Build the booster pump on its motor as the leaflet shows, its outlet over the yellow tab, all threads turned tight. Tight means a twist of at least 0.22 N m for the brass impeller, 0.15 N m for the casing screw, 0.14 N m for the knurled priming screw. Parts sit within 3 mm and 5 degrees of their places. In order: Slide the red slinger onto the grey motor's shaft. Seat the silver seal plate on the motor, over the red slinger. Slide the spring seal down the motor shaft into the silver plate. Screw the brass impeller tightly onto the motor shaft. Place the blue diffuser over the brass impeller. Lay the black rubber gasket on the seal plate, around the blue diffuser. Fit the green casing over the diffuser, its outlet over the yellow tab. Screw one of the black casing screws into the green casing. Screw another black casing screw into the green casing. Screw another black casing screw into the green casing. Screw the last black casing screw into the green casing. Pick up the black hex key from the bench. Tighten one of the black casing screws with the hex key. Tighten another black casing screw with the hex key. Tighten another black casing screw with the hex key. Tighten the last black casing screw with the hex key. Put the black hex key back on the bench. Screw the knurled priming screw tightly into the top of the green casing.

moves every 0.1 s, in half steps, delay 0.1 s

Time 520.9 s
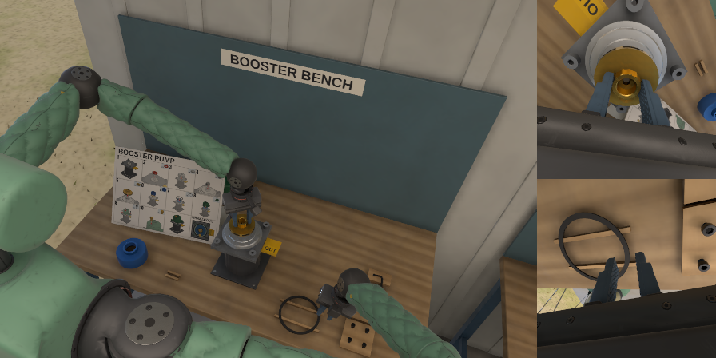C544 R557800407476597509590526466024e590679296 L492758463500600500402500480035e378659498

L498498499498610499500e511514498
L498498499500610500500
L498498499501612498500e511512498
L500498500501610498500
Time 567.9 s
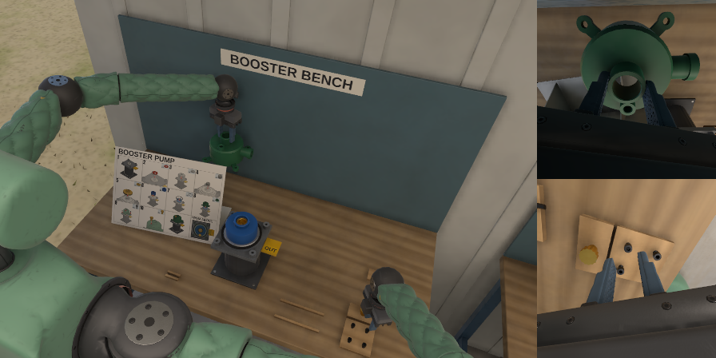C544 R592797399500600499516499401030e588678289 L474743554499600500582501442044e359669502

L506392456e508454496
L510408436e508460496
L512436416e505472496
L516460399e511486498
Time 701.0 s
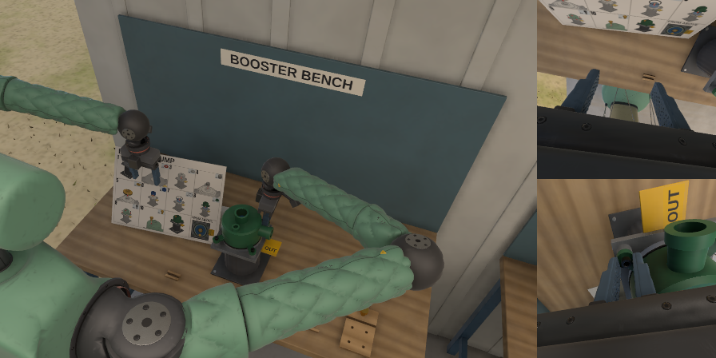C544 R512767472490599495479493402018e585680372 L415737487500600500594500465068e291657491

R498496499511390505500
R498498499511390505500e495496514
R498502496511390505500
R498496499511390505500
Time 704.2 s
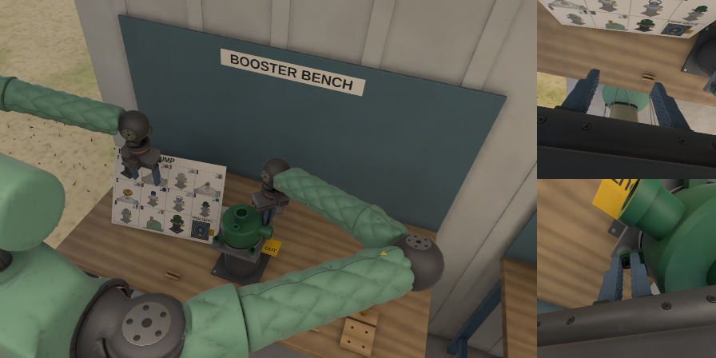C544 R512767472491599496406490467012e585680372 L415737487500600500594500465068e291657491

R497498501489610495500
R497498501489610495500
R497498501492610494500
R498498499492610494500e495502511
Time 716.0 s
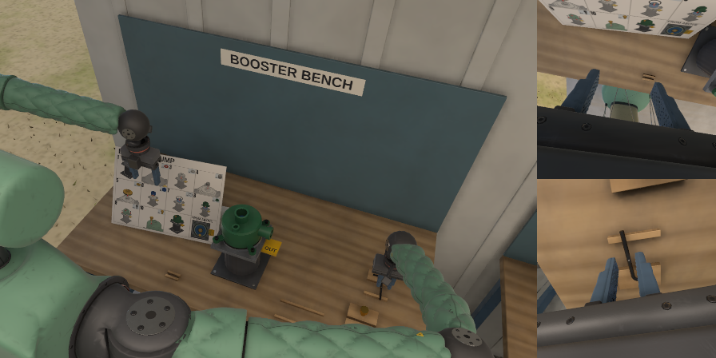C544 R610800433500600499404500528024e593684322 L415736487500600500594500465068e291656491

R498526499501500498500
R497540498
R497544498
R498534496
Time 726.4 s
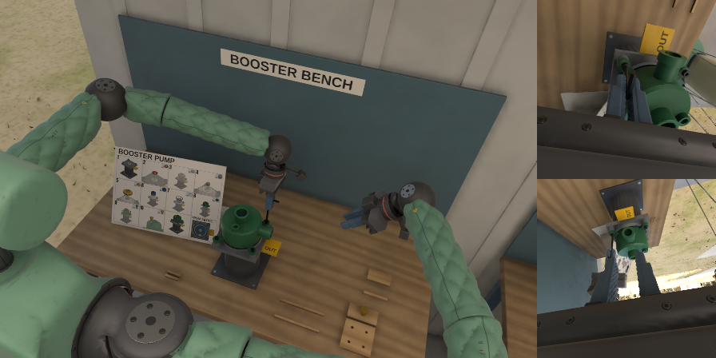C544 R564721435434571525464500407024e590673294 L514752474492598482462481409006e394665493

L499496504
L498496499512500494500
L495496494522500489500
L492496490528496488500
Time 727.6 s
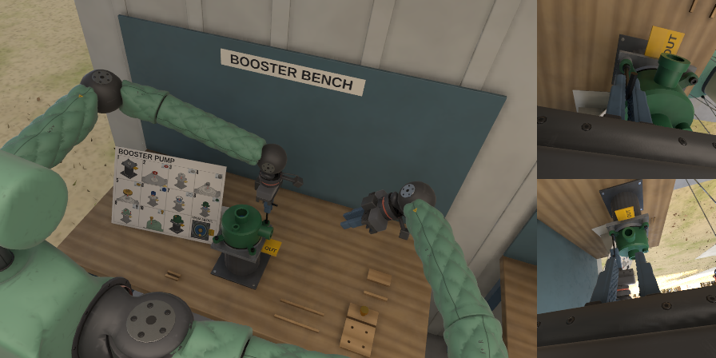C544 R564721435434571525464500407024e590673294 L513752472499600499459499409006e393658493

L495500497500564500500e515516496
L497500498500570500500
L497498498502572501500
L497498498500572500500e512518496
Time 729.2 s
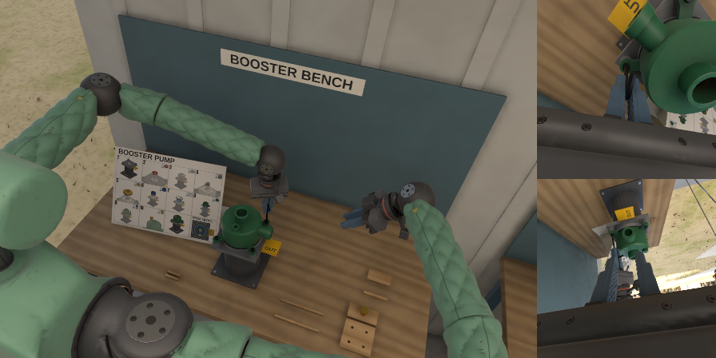C544 R564721435434571525464500407024e590673294 L512752471499600500401499487006e392661494

L496480499
L493472503498496499500
L486474520496476499500e497494501
L474482538493456503500
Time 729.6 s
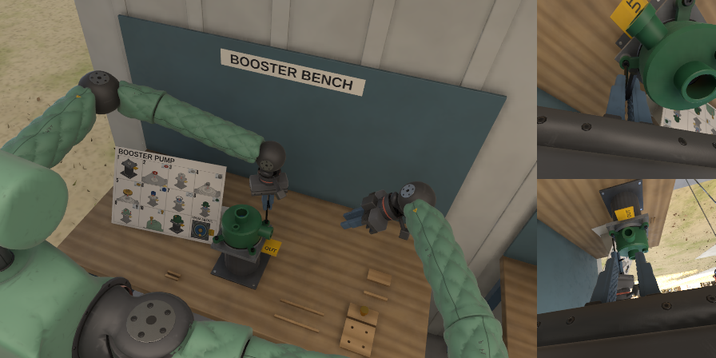C544 R564721435434571525464500407024e590673294 L511749472499600499402499482006e391660494

L455490554491434506500
L437498556490418508500e454516517
L420500549488410511500e444506518
L414500533488410514500e441500515
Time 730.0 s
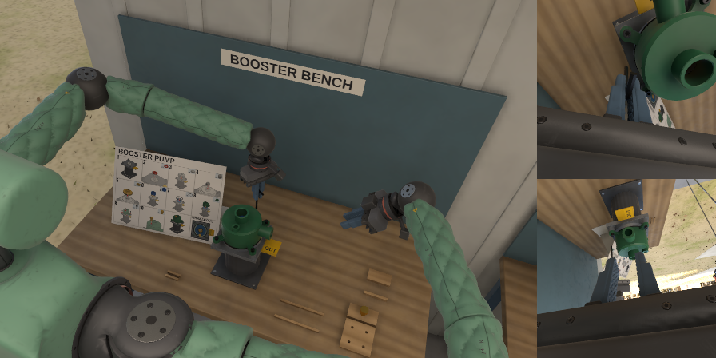C544 R564721435434571525464500407024e590673294 L502748483498600492423493437006e382659497

L422500512491420513500e450506512
L436496497492432512500e460502509
L452496492493450510500
L468498493495470507500
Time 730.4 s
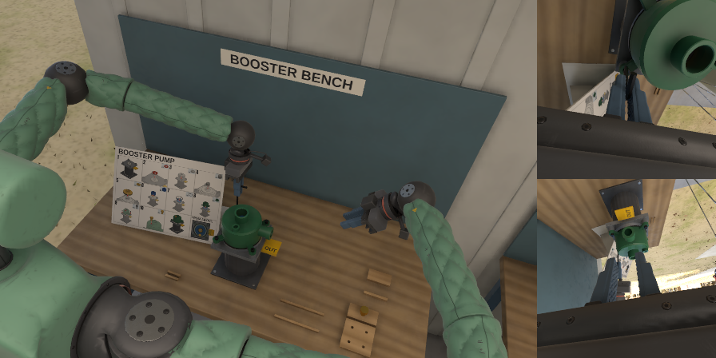C544 R564720435434571525464500407024e590673294 L487748485496598483468482407006e368657500

L485500494498486503500
hold
hold
L497496498500500500500
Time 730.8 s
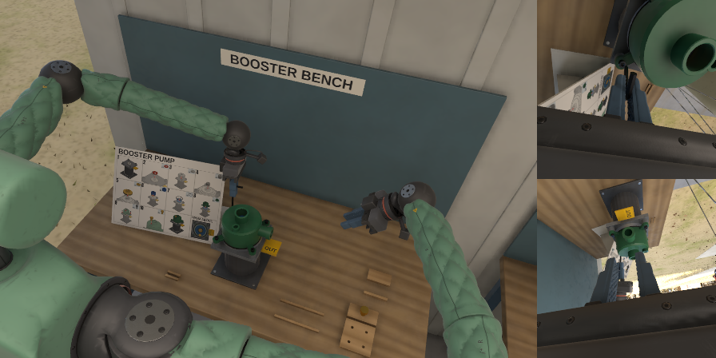C544 R564721435434571525464500407024e590673294 L484748485496598481478480405006e365657501

hold
L496502499502500501500
L496510499
L496512499
L498510499
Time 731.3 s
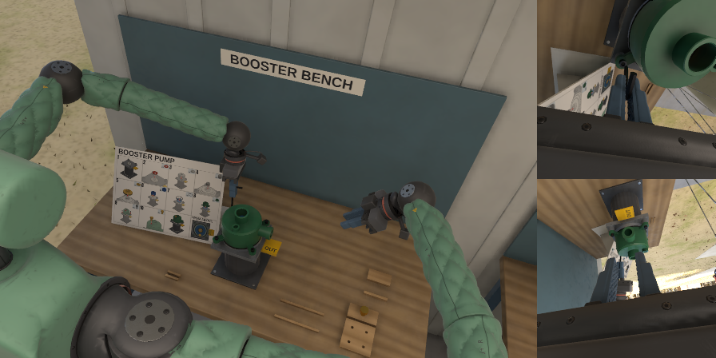C544 R564721435434571525464500407024e590673294 L484749485495598481478481404006e365657501

L498506499
L498506499
L496502502
L497500505
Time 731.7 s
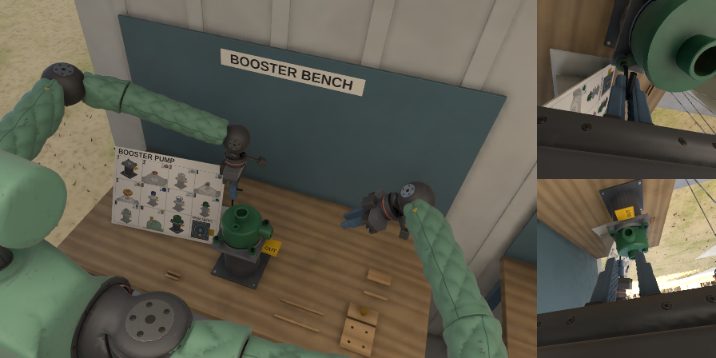C544 R564721435434571525464500407024e590673294 L484752485495598481478480404006e365659501

L498500506502500501500
L501500506
hold
L498498503503500499500
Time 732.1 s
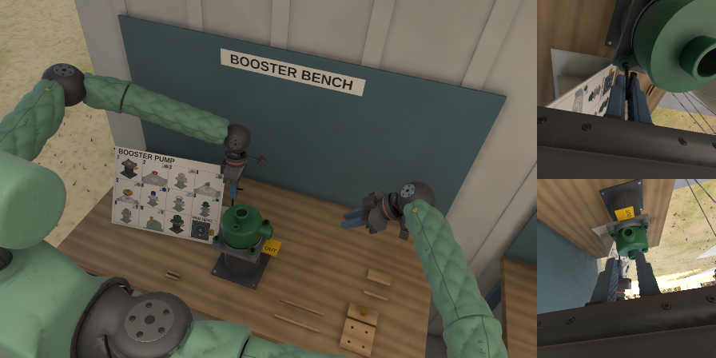C544 R564721435434571525464500407024e590673294 L484752486494598481478480404006e366659501

L496496499512500496500e512486496
L495496494522500493500
L494496488529496493500
L494496488528492495500
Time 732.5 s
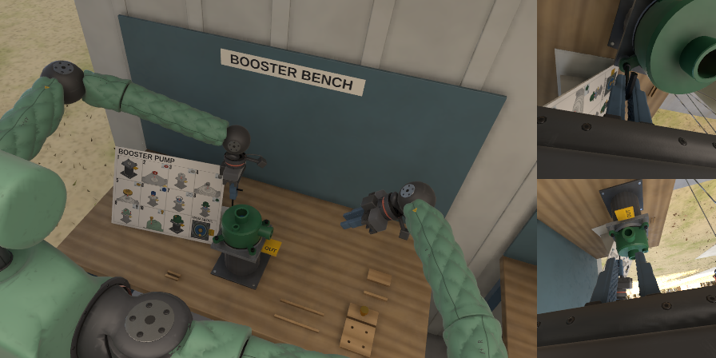C544 R564721435434571525464500407024e590673294 L484752485496599487478486403006e366656500

L496498492517484497500
L496498495507480500500
L497498498503496499500
L497498498501520498500e513508499
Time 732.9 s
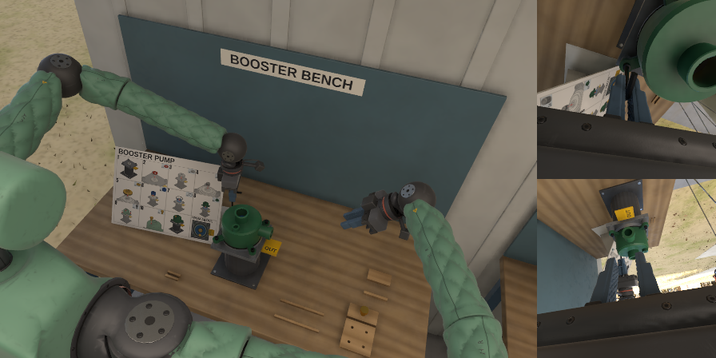C544 R564721435434571525464500407024e590673294 L484752483499600499488499401006e366651500

L495498497500534500500
L496498495502540501500
L496498495502552501500e516510499
L495498497500564500500
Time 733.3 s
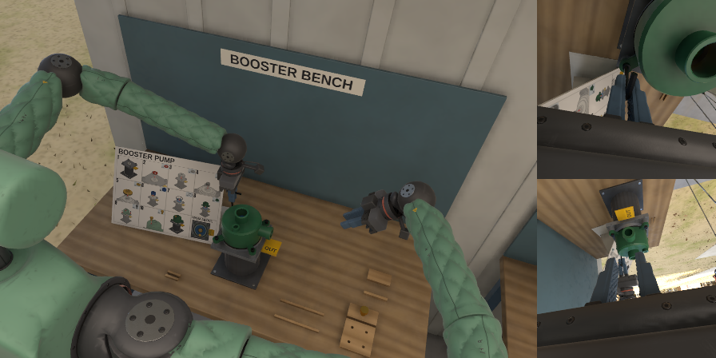C544 R564721435434571525464500407024e590673294 L483752483499600500468500405006e366652500

L495498497500570500500
L495498497500572500500e509518501
L495498497500574500500
L497498498499572502500e509518501
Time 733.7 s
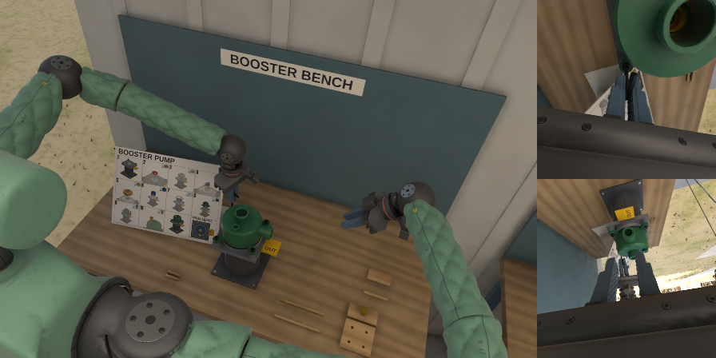C544 R564721435434571525464500407024e590673294 L483752483499600501427500431006e366653500

L497498498499572502500
L497498498500568500500e510514500
L497498498500546500500
hold
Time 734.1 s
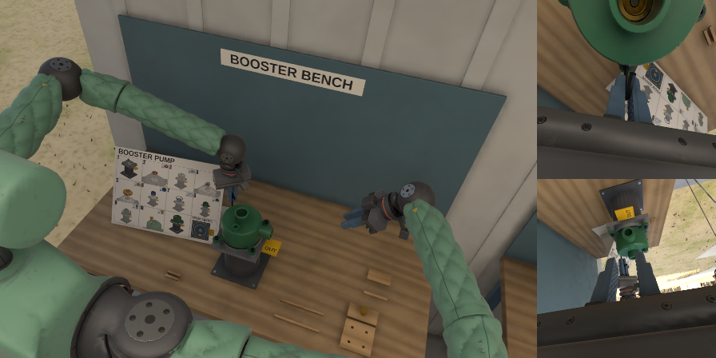C544 R564721435434571525464500407024e590673294 L483752482499600501403499476006e365654500

hold
hold
L497496498499486497500
L497496498499472497500
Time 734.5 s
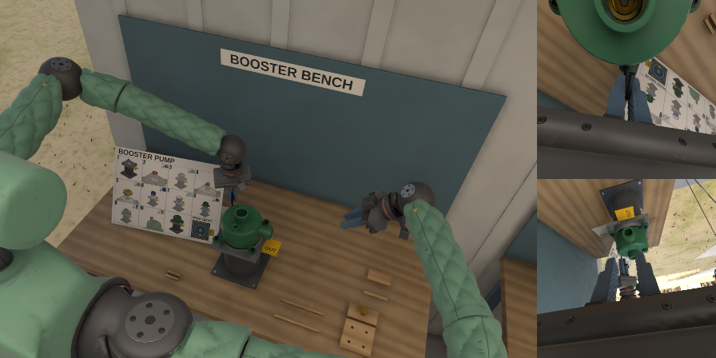C544 R564721435434571525464500407024e590673294 L483752482498600501402499482006e365654500

L498494499501476498500
L498488499
L494478498500498500500e511494498
L487470494501498498500e501488498
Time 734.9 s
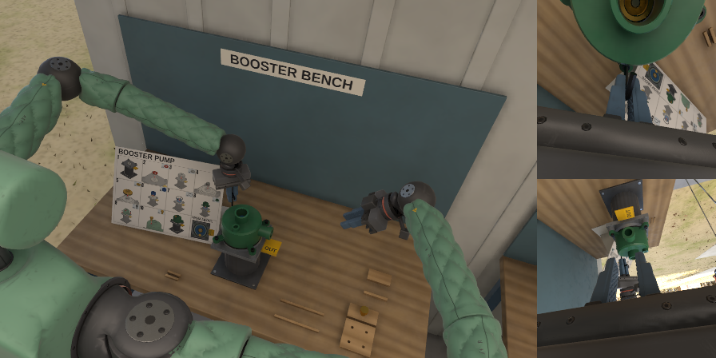C544 R564721435434571525464500407024e590673294 L483752482499600501405500469006e365654500

L464474478502494494500e477486501
L443486456504490491500
L436494434506486487500
L442500414507486486500
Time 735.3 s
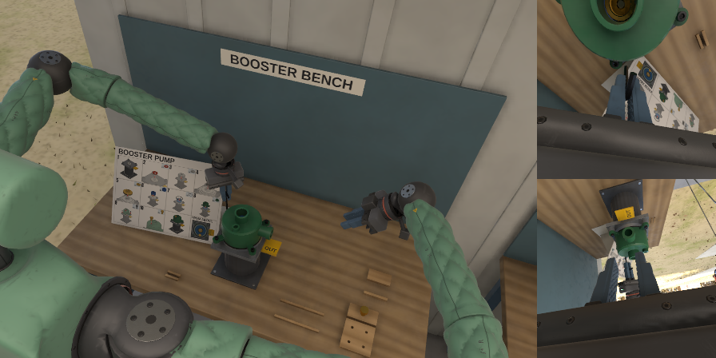C544 R564721435434571525464500407024e590673294 L477747478503600503406504465006e358649500

L465500403505486486500e492500502
L486500403505486486500e521500498
L502500423502488489500
L505500447503492492500
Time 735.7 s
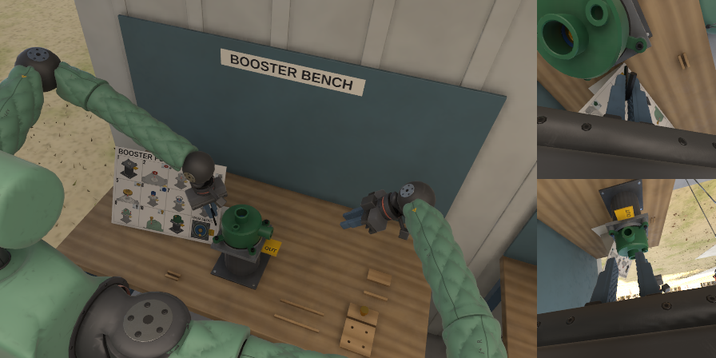C544 R563720435434571525464500407024e590673294 L469748459513599509412515456006e354648500

L501498477
hold
hold
L497496498
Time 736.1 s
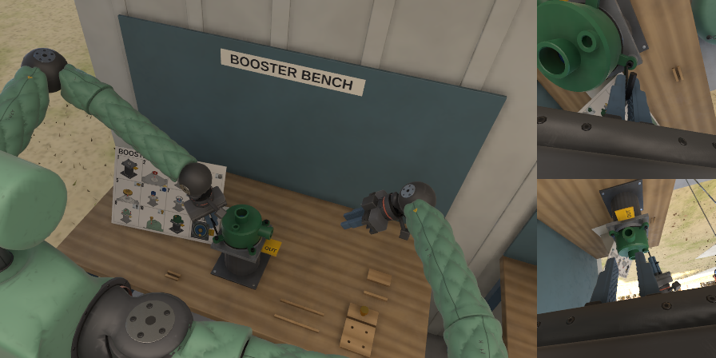C544 R564721435434571525464500407024e590673295 L470748453516598510414519453006e356648500

hold
hold
L501498498
hold
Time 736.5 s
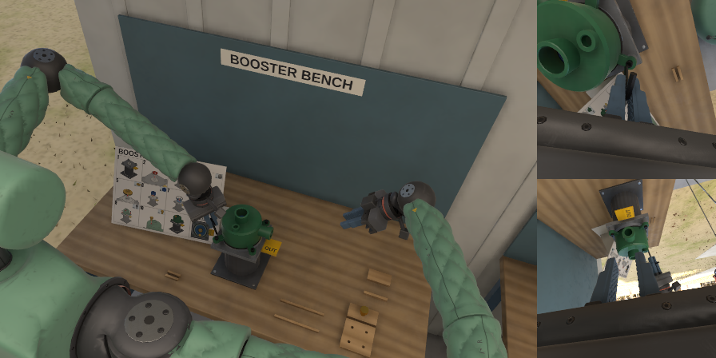C544 R564721435434571525464500407024e590673294 L470748452516598510414519453006e357648500

hold
hold
L497504498
L496510499
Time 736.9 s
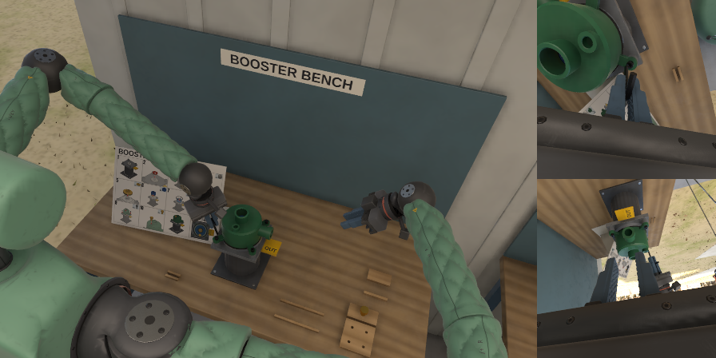C544 R564721435434571525464500407024e590673294 L471748453516598510414519453006e357648500

L496514499
L497510498
L497508498
L497506498
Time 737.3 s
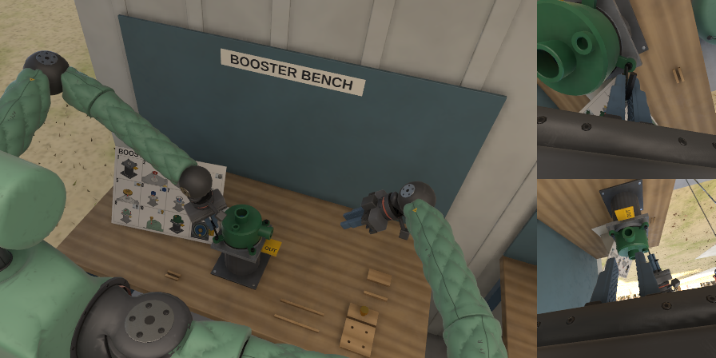C544 R564721435434571525464500407024e590673294 L471751452516598510414519453006e357650501

L495502497
L492500494
L491500496
L491500499
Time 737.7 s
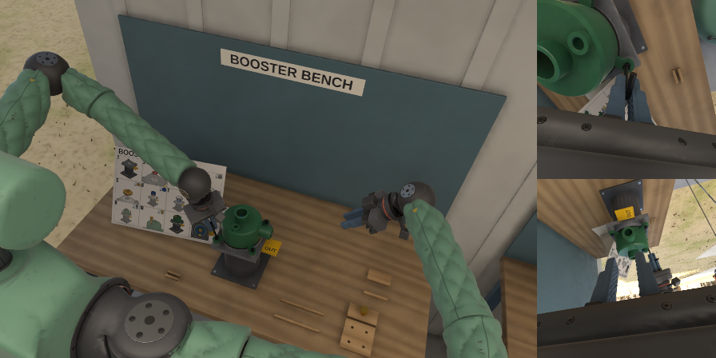C544 R564721435434571525464500407024e590673294 L470752452516598510414519453006e357651501

L492498497
hold
L497496498495500511500
L502496501488500521500
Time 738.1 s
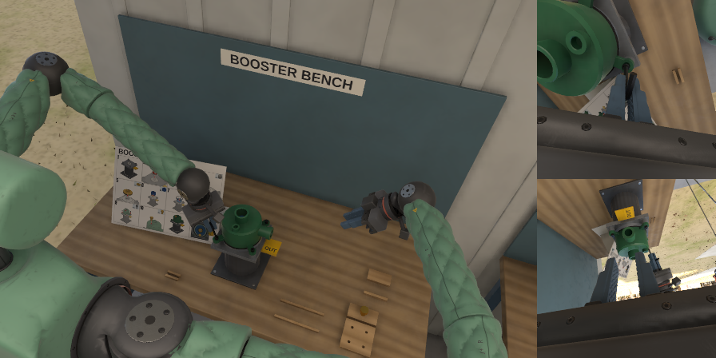C544 R564721435434571525464500407024e590673294 L470752452516598510414519453006e356651501

L505496503486496527500
L508496503489490524500e548500494
L504498501491482516500e537504496
L500498500495480507500
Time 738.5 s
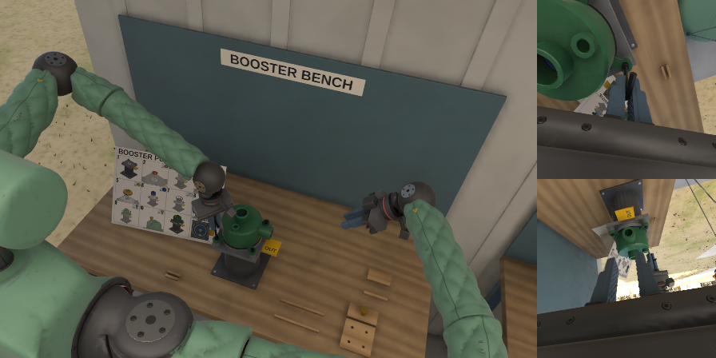C544 R564721435434571525464500407024e590673294 L472752453500600502415501448006e363650500

L497498501499498502500
L497500501500520500500
L497500501500532500500
L498500499499540502500e510506500
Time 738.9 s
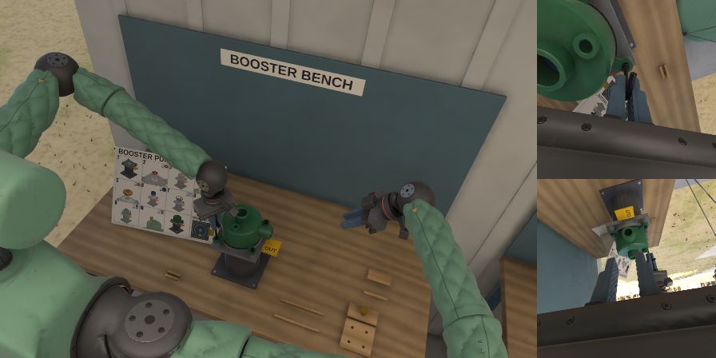C544 R563720435434571525464500407024e590673294 L472752453500600502413500451006e364651500

L498500499499552502500
L497500498500566500500
L496498499501572498500e504508501
L496498499499574497500
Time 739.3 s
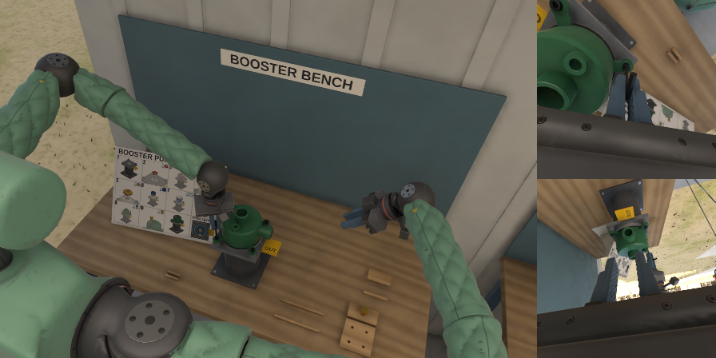C544 R564721435434571525464500407024e590673294 L472752453499600501401499489006e364651500

L496498499500574500500
L496498499500574500500e504506501
L496498499500574500500
L496498499500570500500
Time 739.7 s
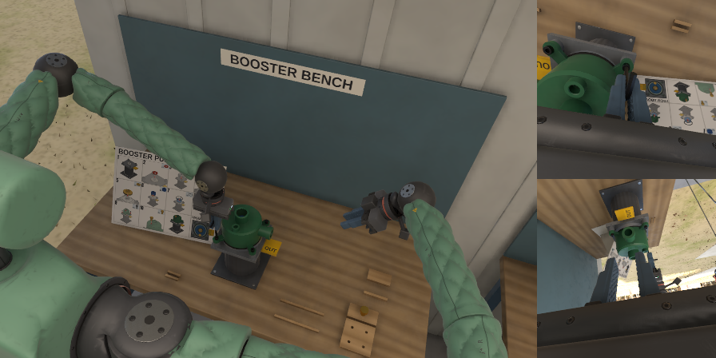C544 R564721435434571525464500407024e590673294 L472752453500600501409500542006e363651500

L497498498501546498500
hold
L498498499
hold
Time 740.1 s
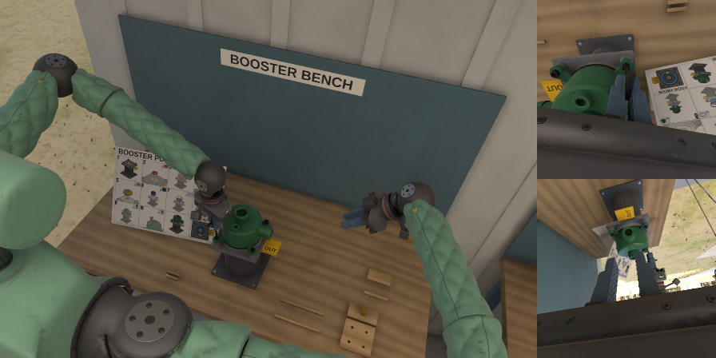C544 R564721435434571525464500407024e590673294 L471752454500600501423500564006e363652500

L498498499500504500500
L498496499501516498500e511502498
L498496499501526498500
L498496499499522497500
hold
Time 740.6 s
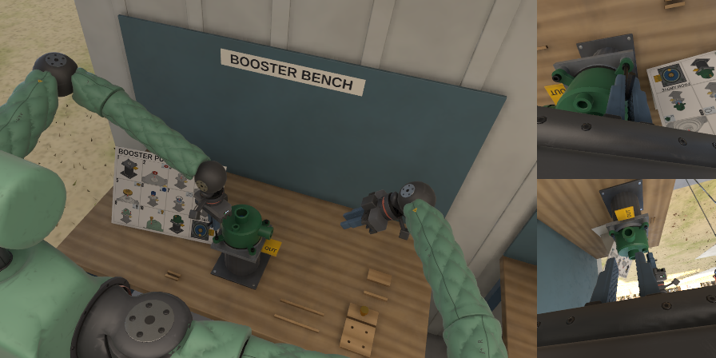C544 R564721435434571525464500407024e590673294 L471752454500600501429499570006e363651500

hold
L497496498501486498500
L497494498501470498500
L497492498498476499500
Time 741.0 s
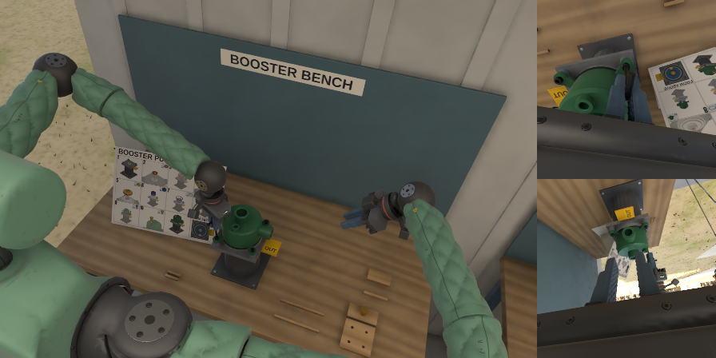C544 R564721435434571525464500407024e590673294 L471752454501600501429500570006e363651500

L498490499
L499480497500496500500
L501470491503488499500e516482494
L510474475504460498500e533480491
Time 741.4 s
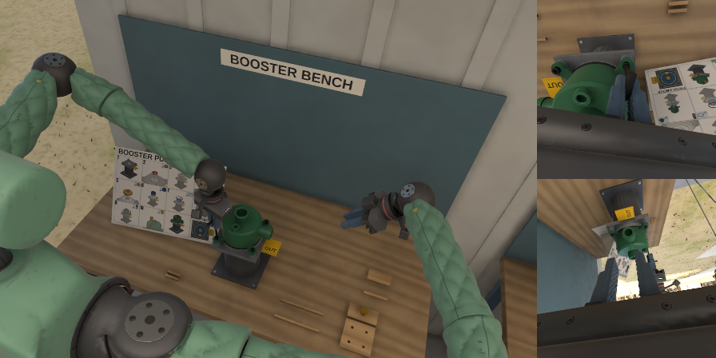C544 R564721435434571525464500407024e590673294 L472750454501600501421500561006e362651500

L521486459504430498500e554490489
L532494454505412496500e567502488
L541498455507406493500e573502485
L545500463508404491500e576502482
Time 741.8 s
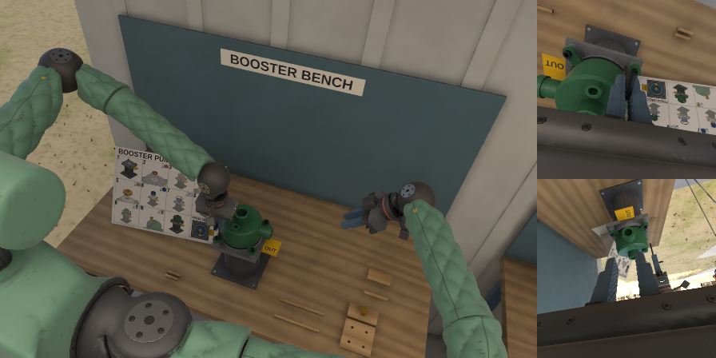C544 R564721435434571525464500407024e590673294 L476747447501600505403500522006e370647498

L549500468507400490500e577510480
L555498477506398487500e571512481
L559498485506398485500e570514480
L558498494506398485500e565516479
